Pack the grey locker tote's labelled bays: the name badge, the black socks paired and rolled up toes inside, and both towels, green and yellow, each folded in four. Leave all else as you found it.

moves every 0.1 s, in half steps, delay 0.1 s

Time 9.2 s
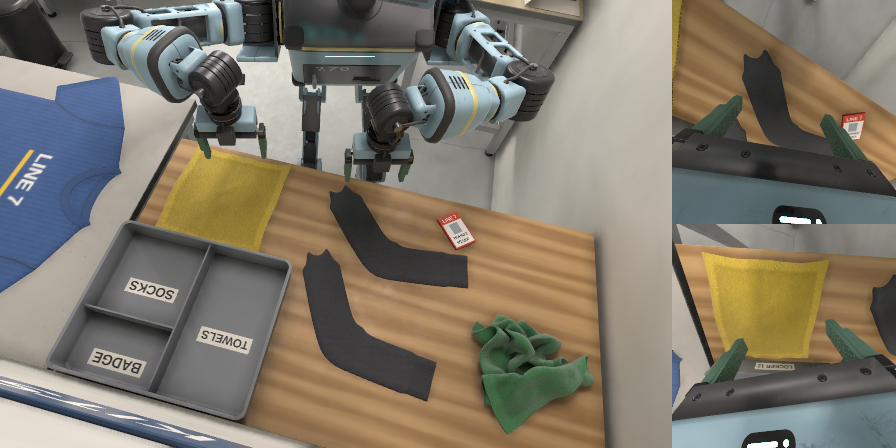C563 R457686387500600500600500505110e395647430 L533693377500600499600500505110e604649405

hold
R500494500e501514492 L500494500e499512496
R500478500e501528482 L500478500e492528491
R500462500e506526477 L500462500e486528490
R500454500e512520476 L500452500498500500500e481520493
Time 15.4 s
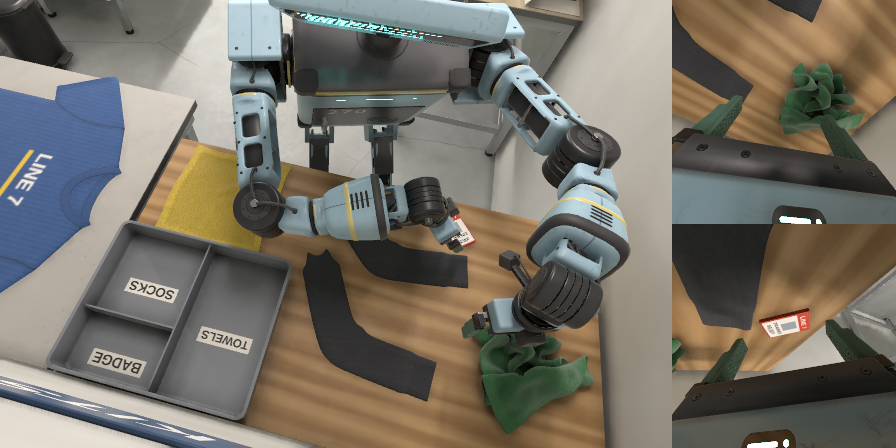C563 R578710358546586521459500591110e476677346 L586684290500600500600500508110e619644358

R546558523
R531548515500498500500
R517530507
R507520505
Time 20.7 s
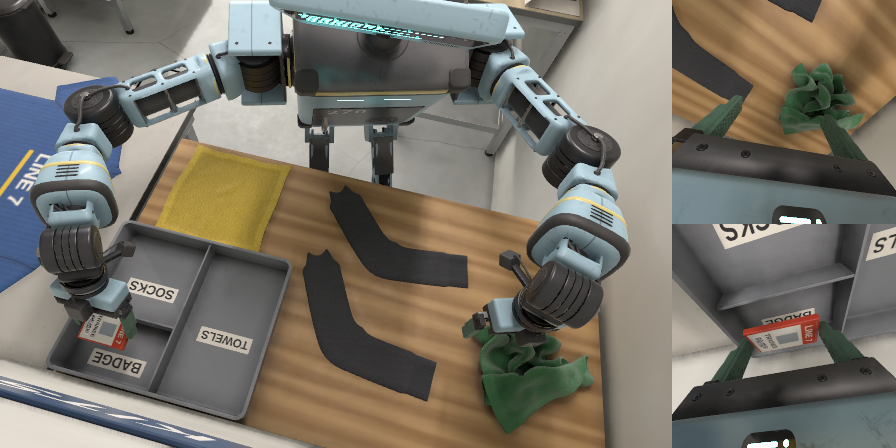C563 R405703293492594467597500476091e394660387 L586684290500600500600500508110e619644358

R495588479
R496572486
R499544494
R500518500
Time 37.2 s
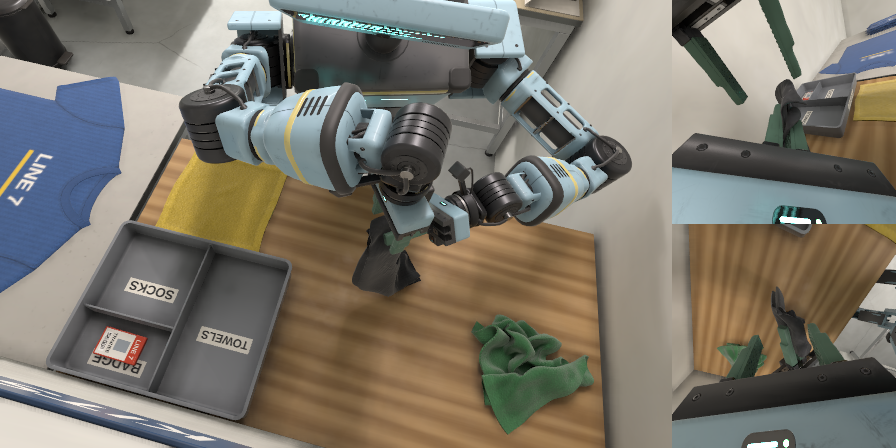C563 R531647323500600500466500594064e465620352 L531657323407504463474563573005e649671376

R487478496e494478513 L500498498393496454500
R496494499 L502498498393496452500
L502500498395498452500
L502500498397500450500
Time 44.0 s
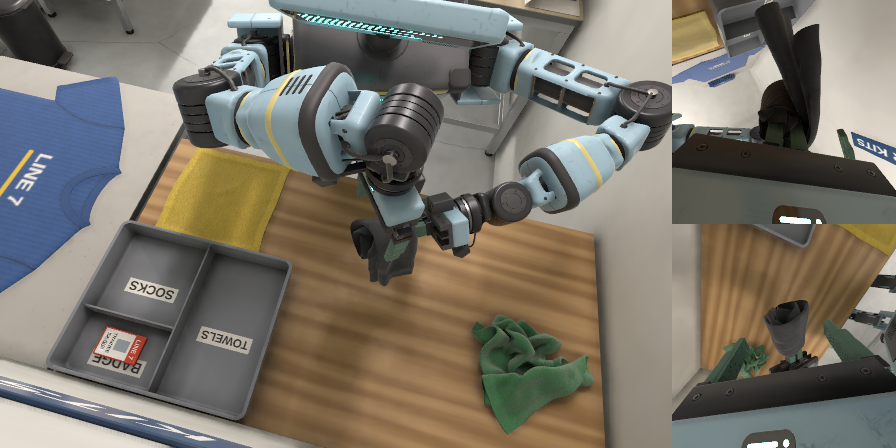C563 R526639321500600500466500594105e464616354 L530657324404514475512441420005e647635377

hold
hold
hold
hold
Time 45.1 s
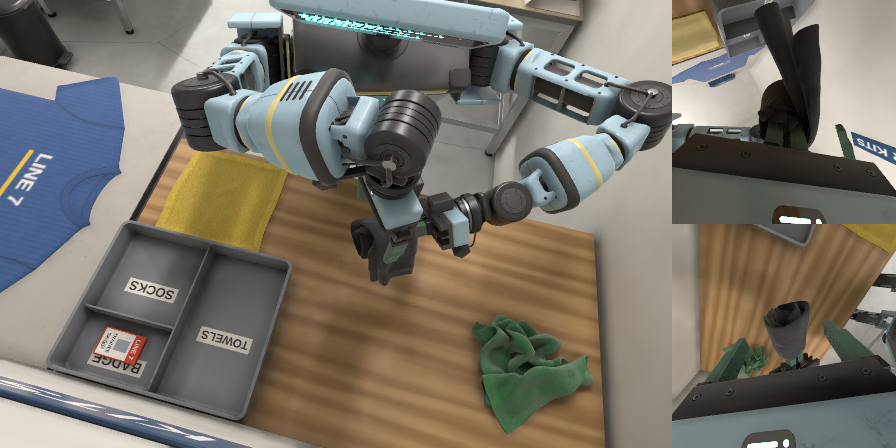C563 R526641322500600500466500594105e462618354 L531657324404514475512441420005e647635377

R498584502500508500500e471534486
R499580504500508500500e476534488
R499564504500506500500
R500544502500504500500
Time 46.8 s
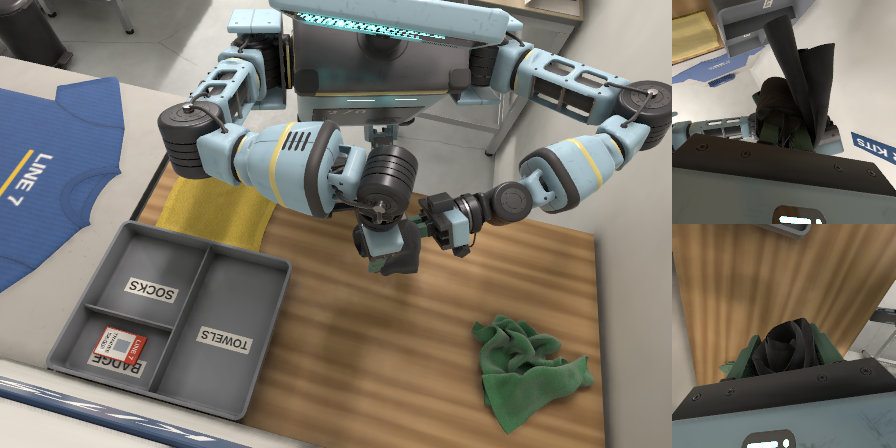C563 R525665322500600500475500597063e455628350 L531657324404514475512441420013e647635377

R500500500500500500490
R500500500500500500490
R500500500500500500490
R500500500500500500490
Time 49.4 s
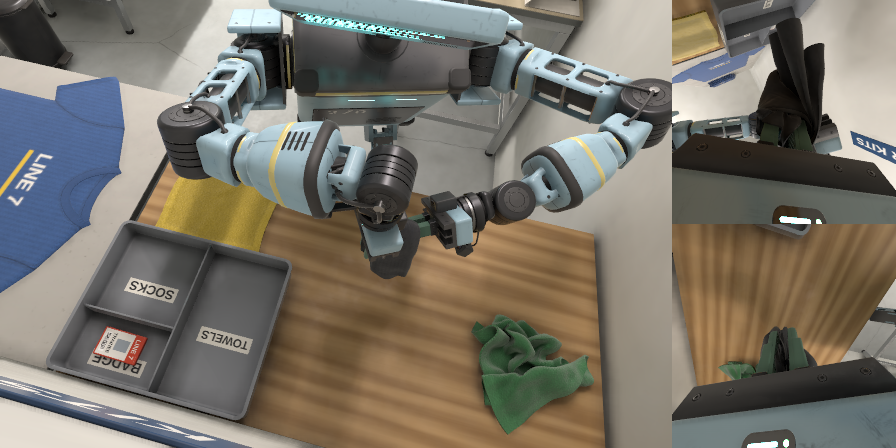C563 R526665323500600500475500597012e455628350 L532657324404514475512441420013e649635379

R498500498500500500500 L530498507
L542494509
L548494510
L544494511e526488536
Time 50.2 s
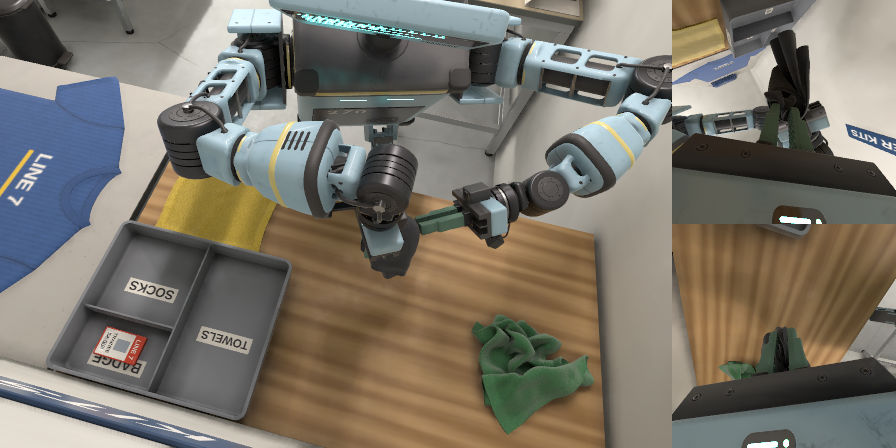C563 R525665323500600500475500597012e455628350 L546655328404514475512440421014e657632389

L500502500
hold
hold
hold
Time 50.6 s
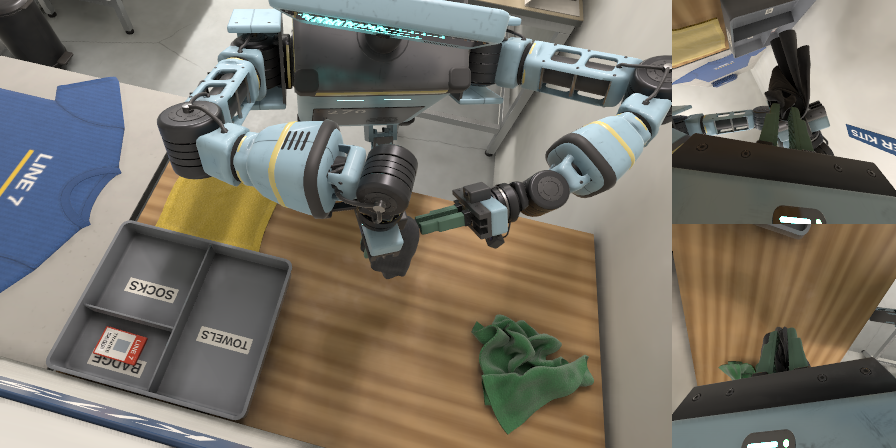C563 R525665323500600500475500597012e455628350 L546655328404514475512440421014e657632389

hold
R483500495 L504500499500498502540
R460500490 L511498494502496502540
R432506493502502500500 L520496474511486502540
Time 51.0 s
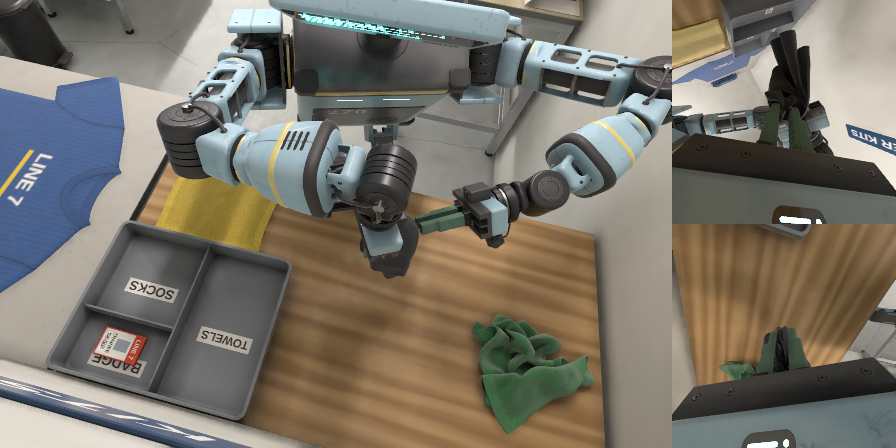C563 R524665322500600500475500597012e454628350 L546655328404514475512440421018e657632390

R410514496502506500500e420512517 L530492447519472505540
R394522507504510499500e405516525 L538492409530456511540
R387528516504514499500e398520535 L545494379539442516529
R385532518504516499500 L550504372548436519500
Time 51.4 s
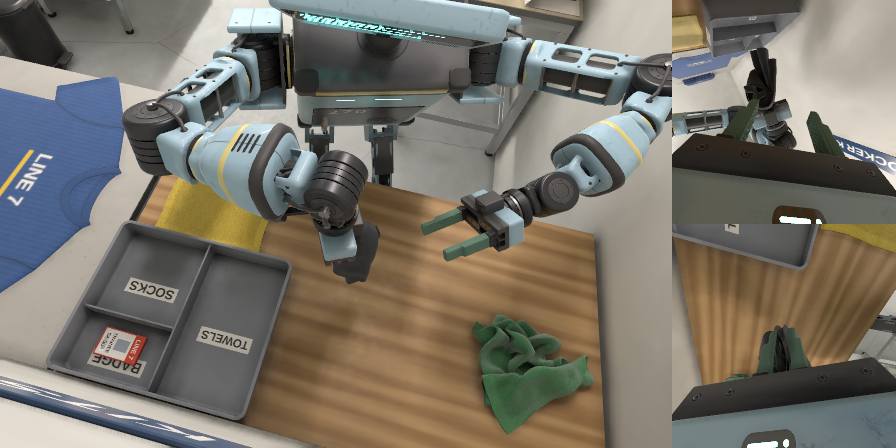C563 R506668322500600501479499598012e438631353 L553654316410514458531453418075e658632390

R385532518504516499500 L555512378550434520500
R386532520506516501500 L561522391552434520500
R386532520506516501500e414528560 L566534406554434522500
R386532520506514501500 L567540424554436524500
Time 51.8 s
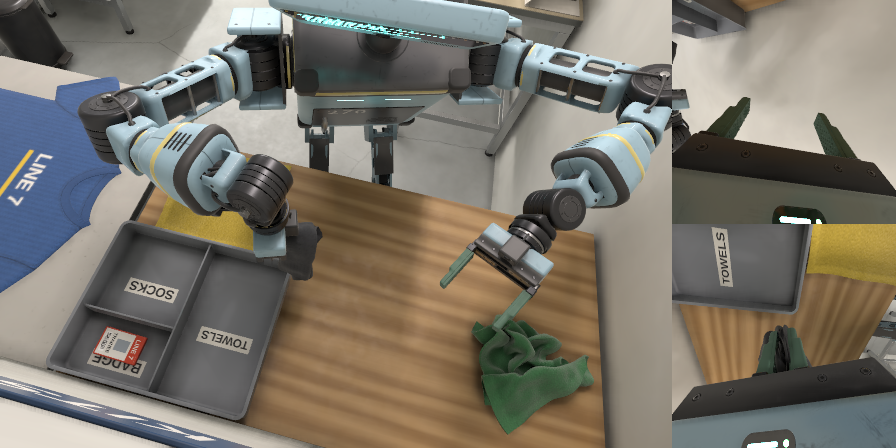C563 R481675326501600504491496599012e416638363 L565657290436524427573489433090e653633385

R386532520504514501500 L565550441554436524500
R386532520504516501500 L560558460554438522500
R385532518504516499500 L555562479556438521500
R386532520506516501500 L550562498558440519500
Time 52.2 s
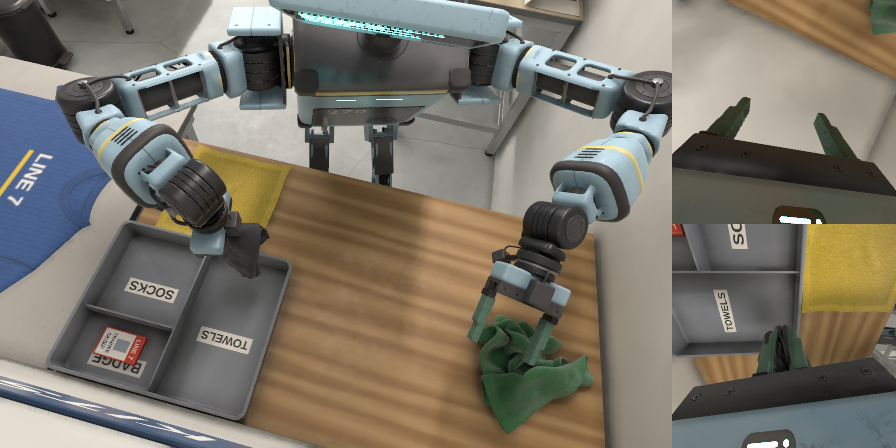C563 R456682330502600507502493600011e401645378 L579667277468548419594524477090e648632379

R384532521504516501500e457520574 L543562513558442519500
R386532520504516501500 L533562531559446517500
R385532518504516501500 L523560545561448515500
R388532520506514501500 L513554559561450513500
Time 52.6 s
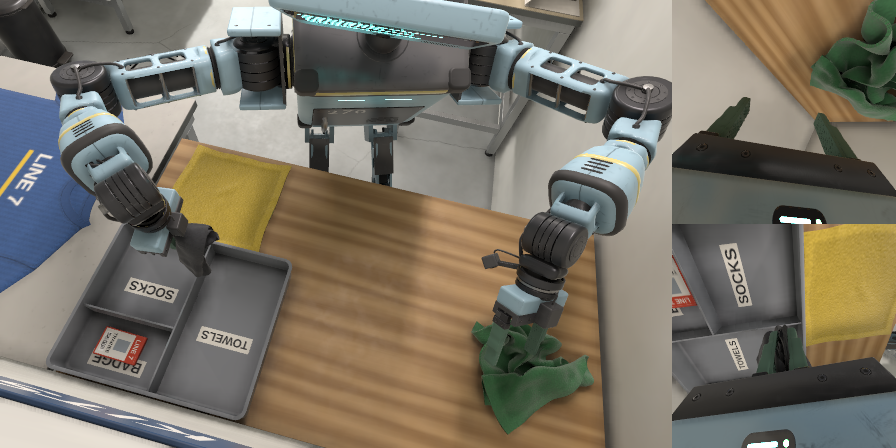C563 R431689334503599510513489599011e391650394 L588681280491578438588535531090e641631374

R394530519504514501500 L505546568562452510500
R421522515503512504500 L500534575560458509500
R451514508502508502500 L494522574556464505500e471498482
R478504503 L495514559543476503500e478496487
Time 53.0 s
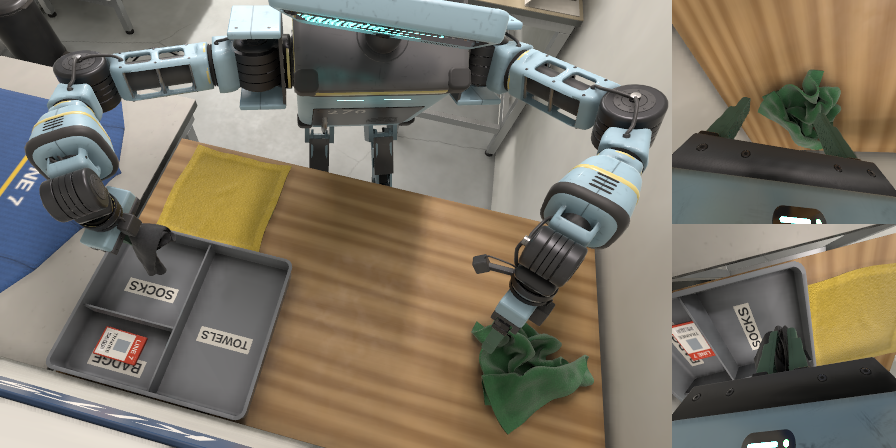C563 R410695338504599513523486596011e387654404 L590690294500597477566518573090e635631369

L496506539529486501500
L497502519514492500500
R502500500 L499500506
hold
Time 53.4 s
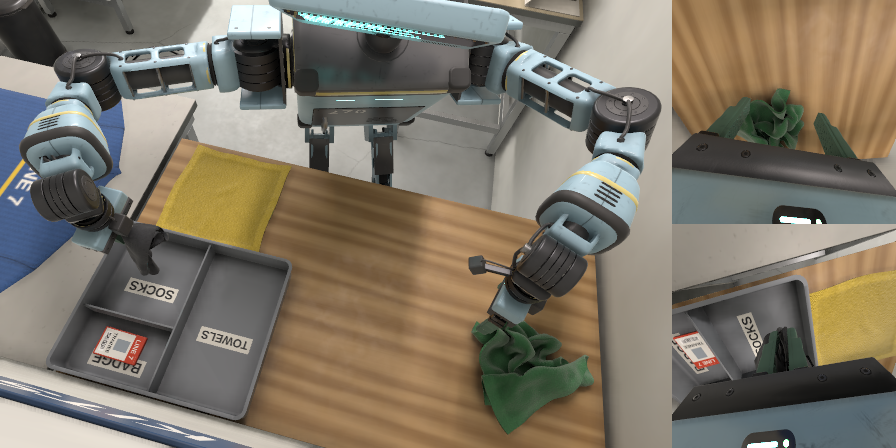C563 R407696339504599513524486596011e386655405 L589692303500600499556500583090e632631367

hold
hold
hold
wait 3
R498528500508500499500
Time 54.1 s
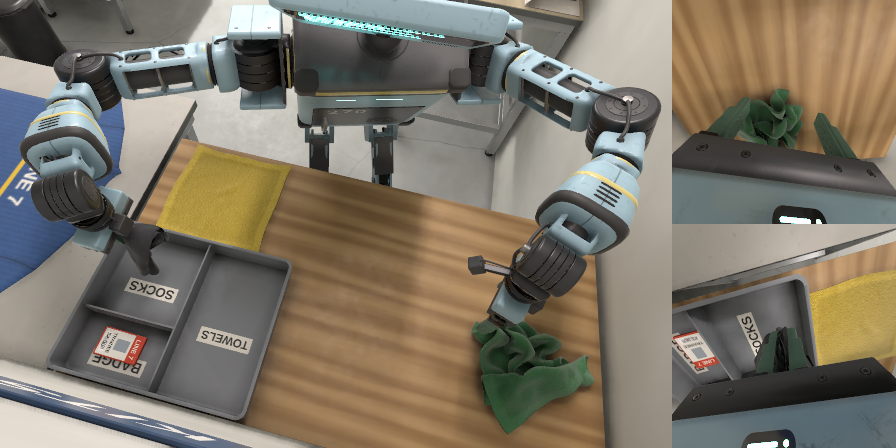C563 R407696339504599513524486596011e386655405 L589692304500600500556500583090e632631368

R498558500514500498500
R495580497521502495500
R495586493525502494500
R493572479520500497500
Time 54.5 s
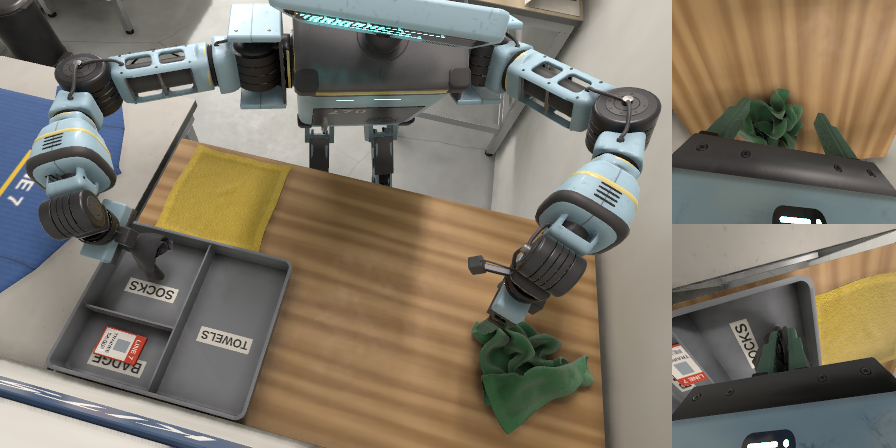C563 R407704338505598520523479595011e388656401 L589692304500600500556500583090e632631368

R493550467512500498500e522502446
R492530465
R491516471
R495508485
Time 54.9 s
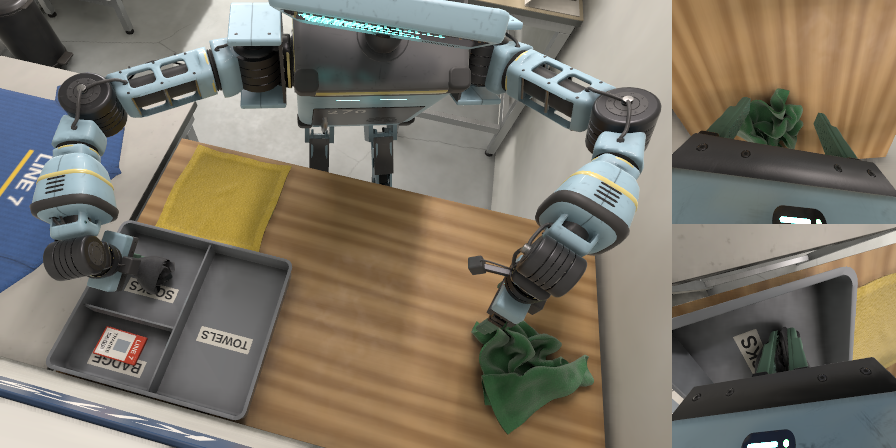C563 R405719332508594533523466591011e392657390 L589692303500600500556500583090e632631368

hold
hold
hold
hold
R498500500502500500527 L503520495500500502466
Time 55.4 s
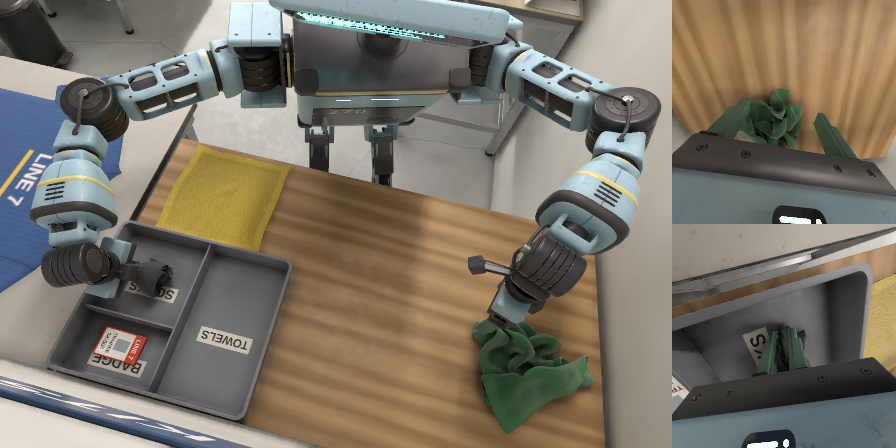C563 R405720330508594533523466591011e393657389 L589692304500600500556500583090e632631368

L510544488
L517572481
L519588477500502498500
R494494501 L516590483
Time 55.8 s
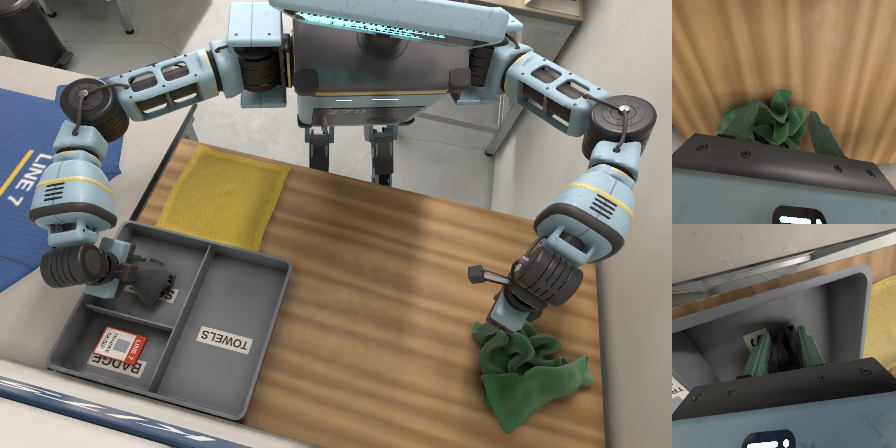C563 R404720330508594534523465591038e393657388 L591701301499600500555501583060e632636366

R484486501498500500500 L512582488
R475470498496500501500 L505572495
R473450494492500501500 L502562498e495526493
R478426489485500505500 L500544500
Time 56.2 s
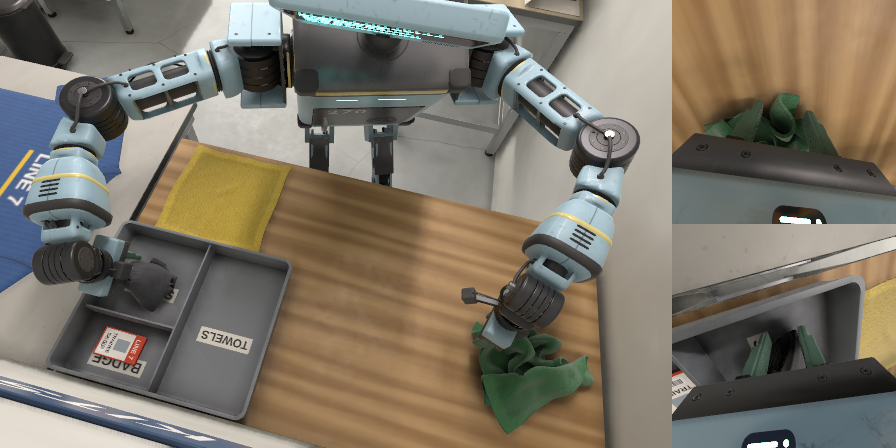C563 R402717330508594533523466591038e392657389 L594717299500600500556500583056e631646363

R485412484479500505500 L500524500
R490420485481500505500 L498512502
R494444489488500504500
R499474492494500501500
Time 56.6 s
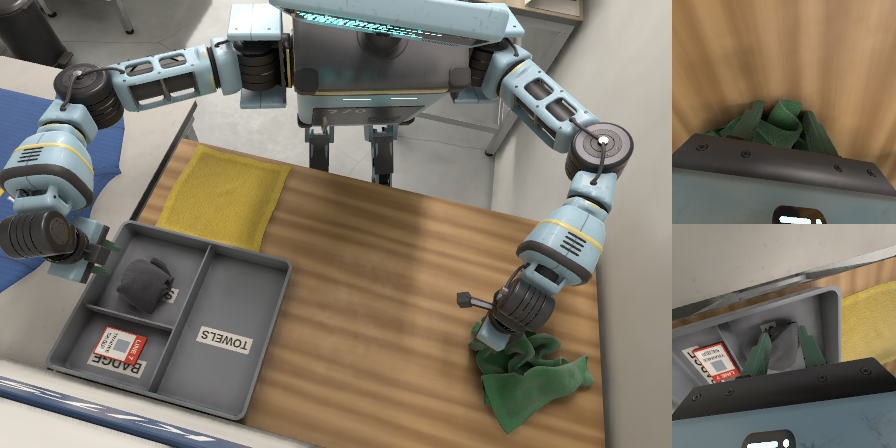C563 R398699328505598519524480595038e391653394 L594724299501600500556500583056e630648363

R499492496 L500508498
hold
hold
hold
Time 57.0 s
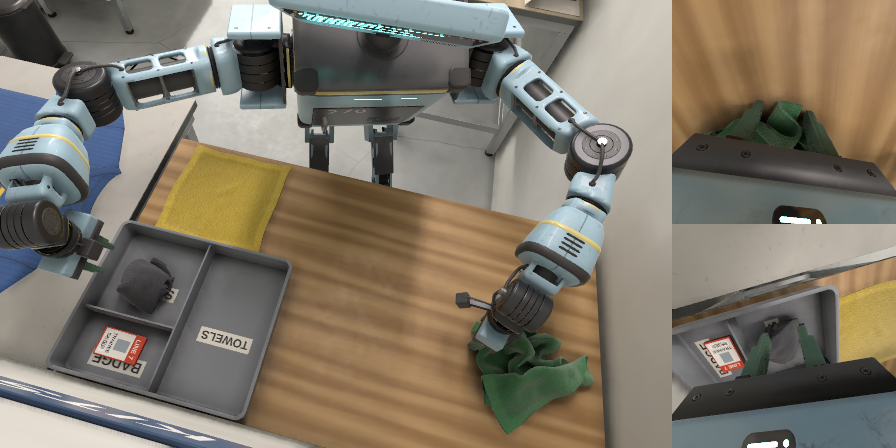C563 R397696327504599517524483596038e390653394 L593725299501600500556499583056e630648362

hold
R502502498
hold
hold
hold
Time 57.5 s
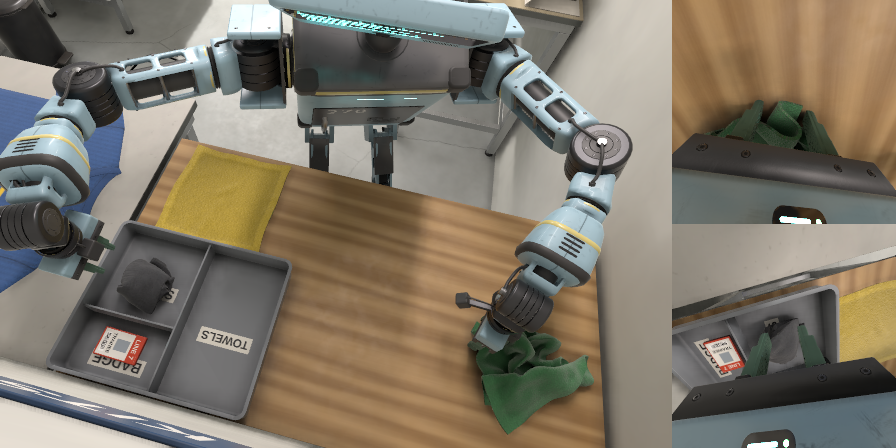C563 R397696327504598517524483596038e390653394 L593725299501600500556499583056e630648362

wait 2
R525498506498500500500 L500508498498500502490
R555496515496500503500 L500508498498500502490
R587492525492500503500 L500508498498500502490
R608490531490500502500e494496523 L500508498498500502490
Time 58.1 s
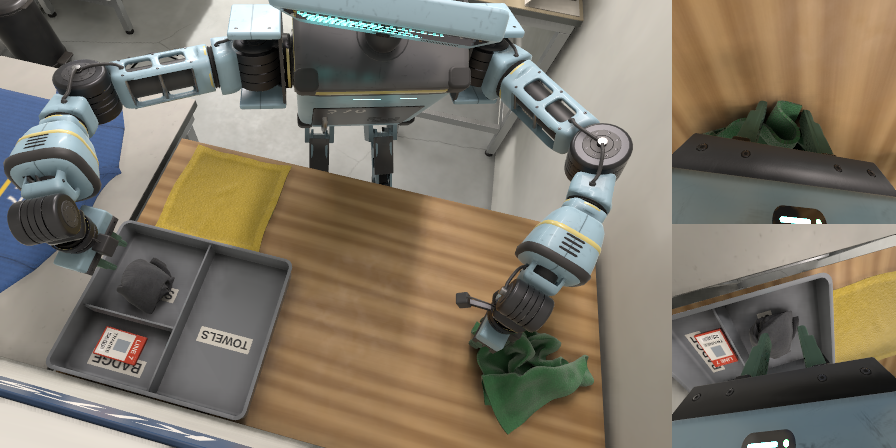C563 R405695329503599515524485596038e390653396 L594725299501600501556499583045e630648362

R617488536490500502500e496494515 L499508496498500502490
R621488537488500502500e502492502 L499508496498500502490
R621490537490500502500 L497506494498500502490
R619488534490500500500 L497506496498500502490
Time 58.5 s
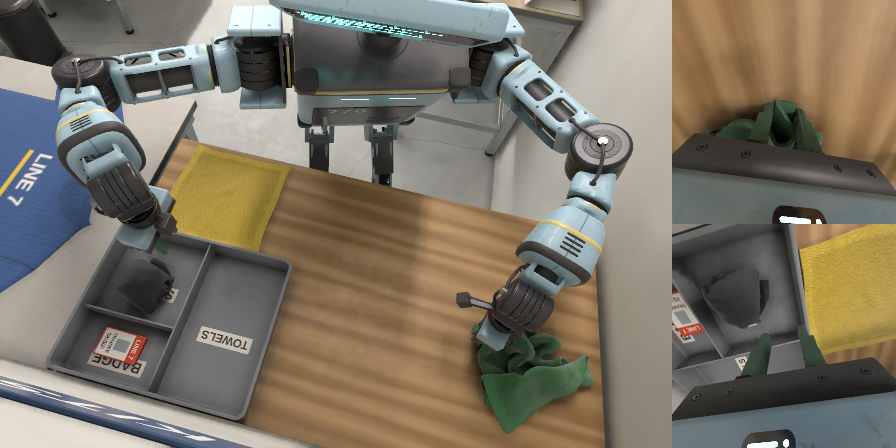C563 R430693338501600506524494597038e389652399 L594725299501600501556499583023e630648363

R598492529492500499500 L496502499498500502490
R573494523494500501500 L490492504498502502490
R540496512 L478466512498502502493
R514498502500500498500 L470440525500500500494
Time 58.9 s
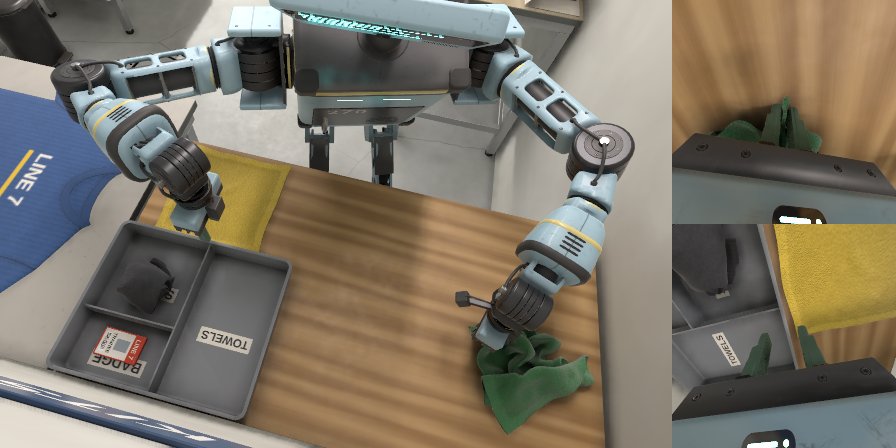C563 R449691344499600500524500597038e391650394 L592723300500600500556500583008e631647363

L459432537500500500500
L451442546500502500500
L433464559500504500500e493458507
L416484572502506500500
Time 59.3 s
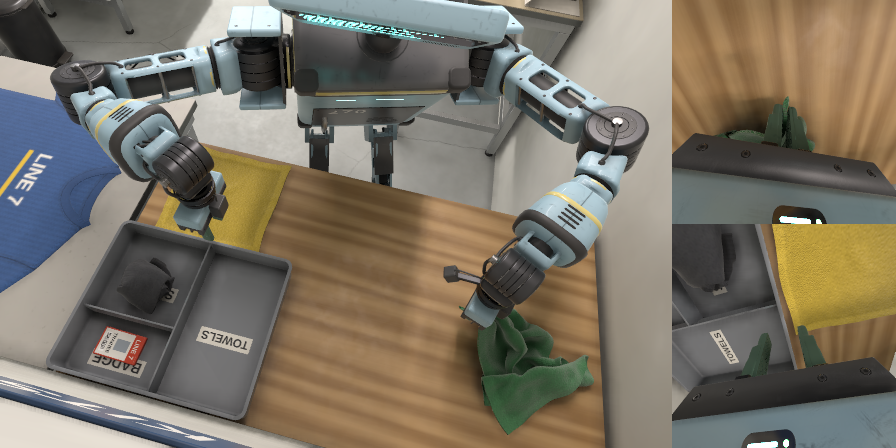C563 R450691344500600500524500597038e391650393 L583710308500600499557500582007e632639365

L407496580502506500500
L406500584500506500500
L406500584500508500500
L406500582502508502500
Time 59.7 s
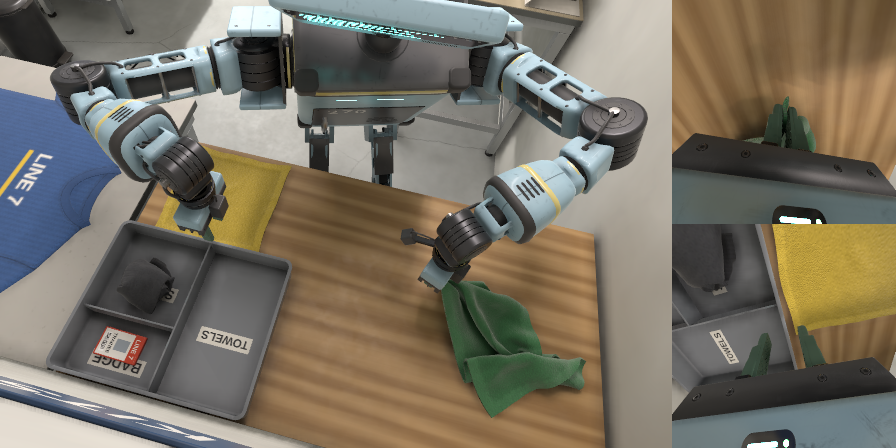C563 R450691344500600500524500597038e391650393 L563709326500600499561500579007e627634364

L406502582502506502500e443480485
L408502582500506500500
L415510576500506500500
L422518569
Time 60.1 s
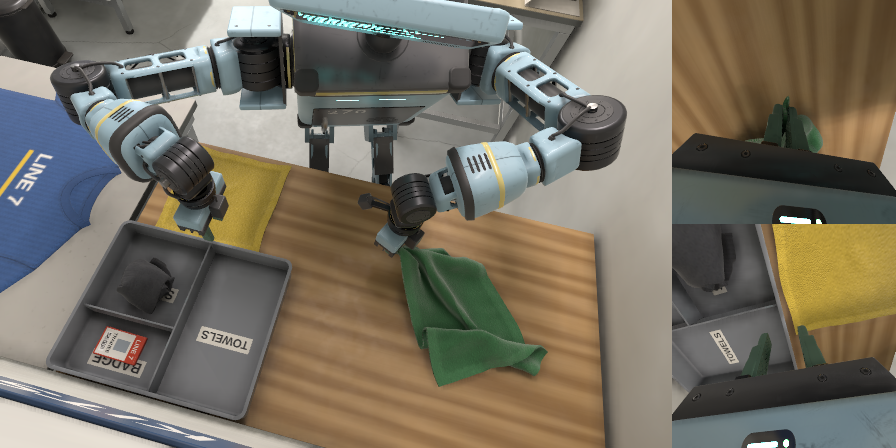C563 R450691344500600500524500597038e391650393 L543710343500600499565500576007e615629361

L429526562
L432530557
L434534557
L438532557502502500500e428512493
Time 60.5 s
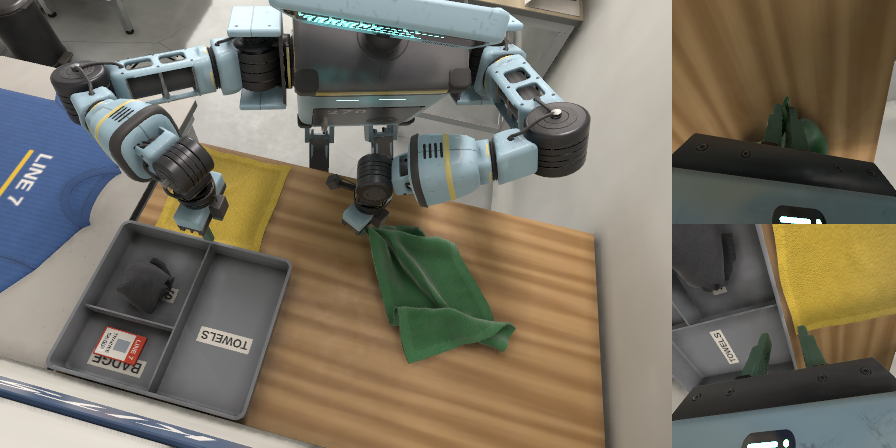C563 R450691344500600500524500597038e391650393 L527716356500600499565500576007e600631358

L448524545e439508498
L463518532500500500500
L480510517
hold
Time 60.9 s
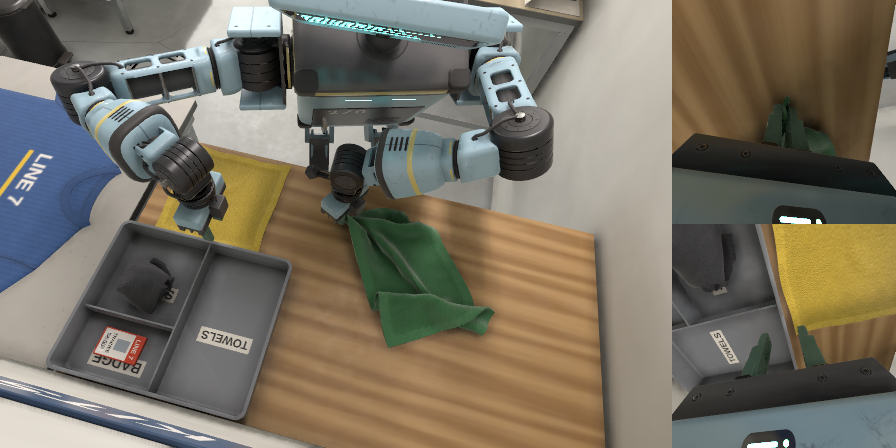C563 R450691344500600500524500597038e391650393 L517721365500600500566500575007e587633357

hold
hold
hold
R498500502
hold
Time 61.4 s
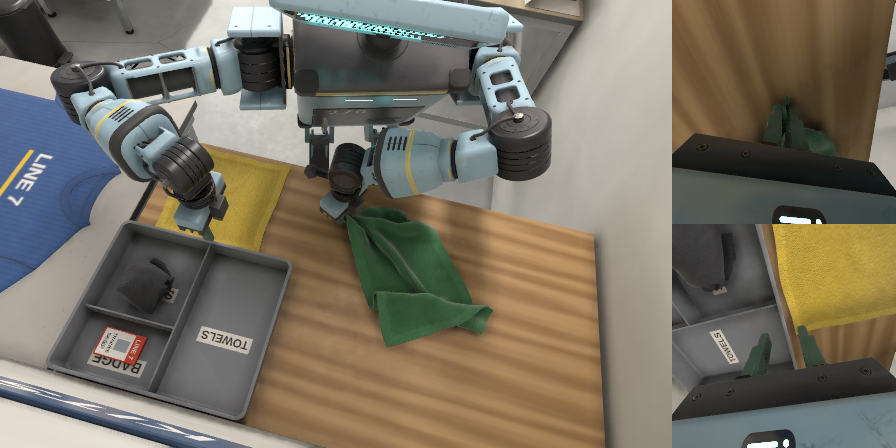C563 R450691344500600500524500597038e391650393 L517721365500600500566500575007e586633357

hold
hold
R500500500500500500540 L500500500500500500540
R500500500500500500540 L500500500500500500540
R500500500500500500538 L500500500500500500540
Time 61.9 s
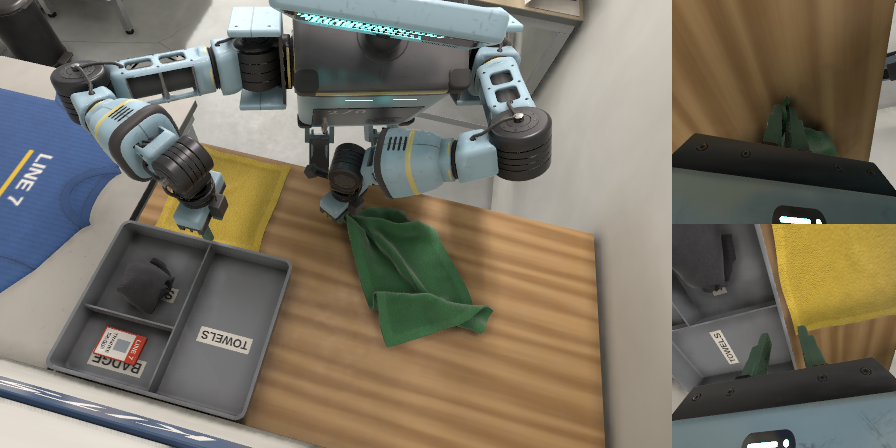C563 R449691344500600500524500597042e391650393 L517721365500600500566500575011e586633357

L500500500500500500540
L500500500500500500540
L500500500500500500536
hold
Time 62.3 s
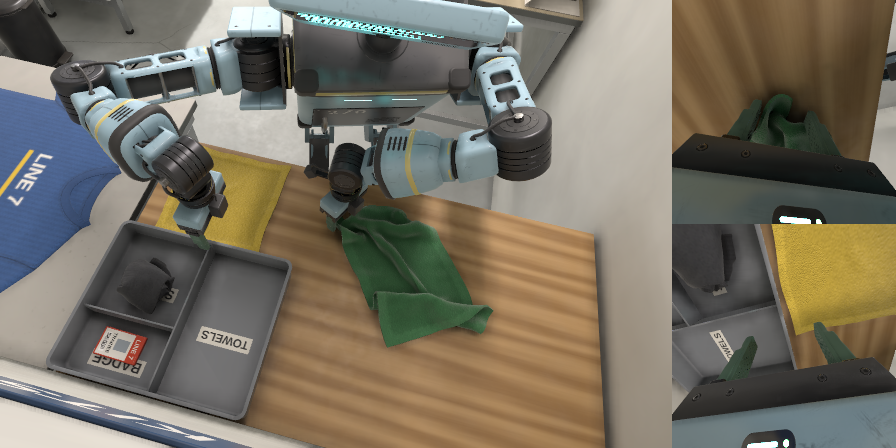C563 R449691344500600500524500597080e391650393 L517721365500600500566500576061e586633357

hold
hold
hold
L500494500
L500484500
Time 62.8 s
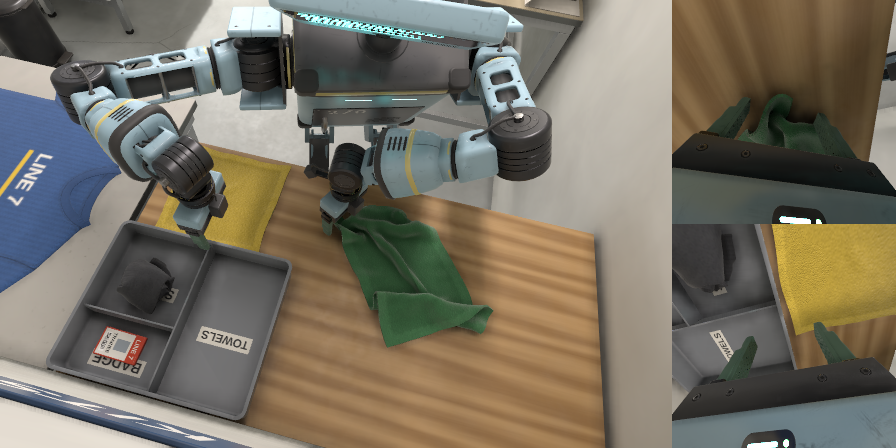C563 R449691344500600500524500597080e391650393 L517721365500600500566500576090e586633357

L502462498
L507434493500502500500
R507500503500502500500 L520424474500504500500
R519502507500504500500 L540434449500508500500
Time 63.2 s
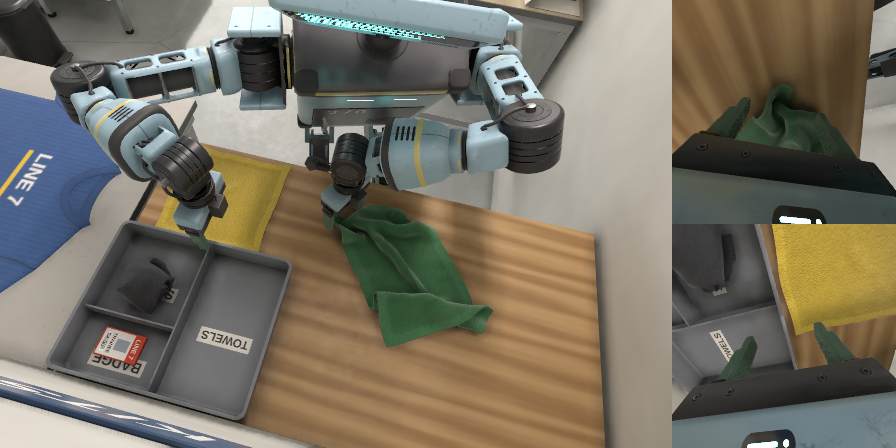C563 R449691344500600500524500597080e391650393 L518710364500600500566500575090e589629358

R547504513500508500500e512486476 L555448428500510500500e562486508
R578506522500516500500e525478455 L564456417500510500500e564490510
R600506531500520500500 L565458415500510500500
R607506536500522500500 L565460415500510500500
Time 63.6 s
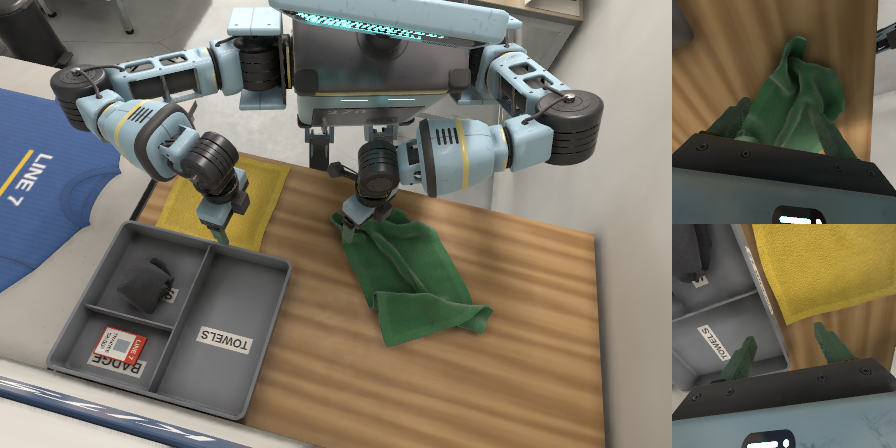C563 R462692348500600500533500594080e394648387 L530699348500600500571500570090e602625360

R609506535500522500500 L565460415500512500500
R609508535500522498500e572474422 L565460415498512500500
R611508535502522498500e579468425 L565460415498510500500
R611508535502522498500 L565460415498510498500
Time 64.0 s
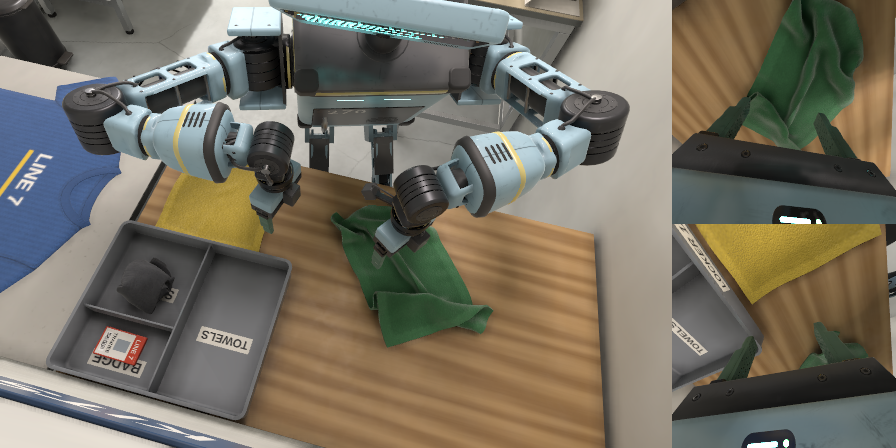C563 R485694355500600500548501588080e407643371 L545690330499600500577500564090e613627362

R611508535500522498500 L564462417500512498500e513502504
R609508535500522498500 L562462417500512500500e504500501
R596506531500520500500 L552468433498510500500
R573504523500514500500 L535480456
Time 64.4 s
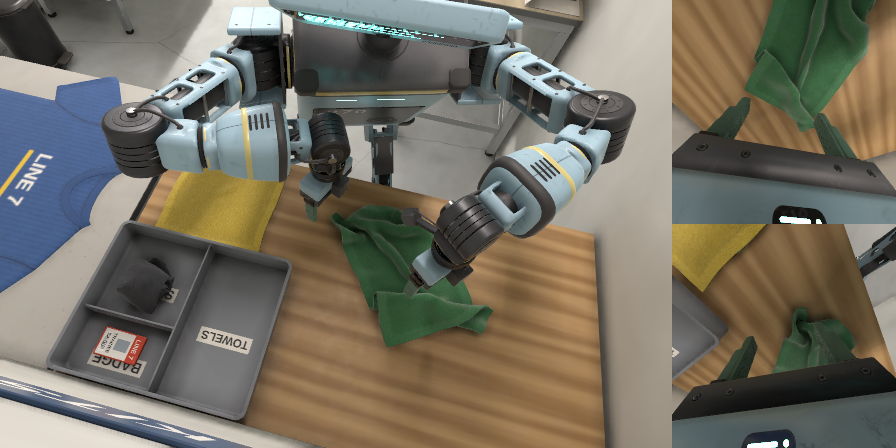C563 R509695363500600500561500579080e429637355 L558681312500600501582500557090e616627362

R545502513502508498500 L517490477
R517502505502504498500 L505496491
R502500502500502498500
R500500500
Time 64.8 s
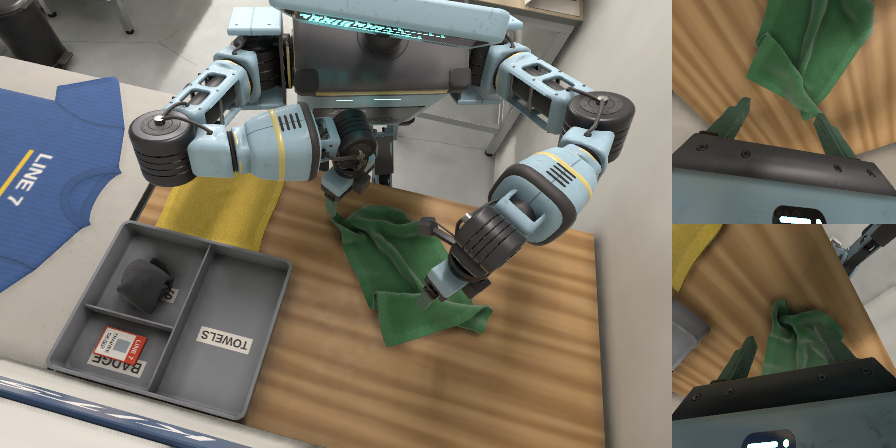C563 R517696366500600500566500575080e441635350 L562679308500600500583500556090e616628362

L500500500500502500500
hold
L498500500500500500500
hold
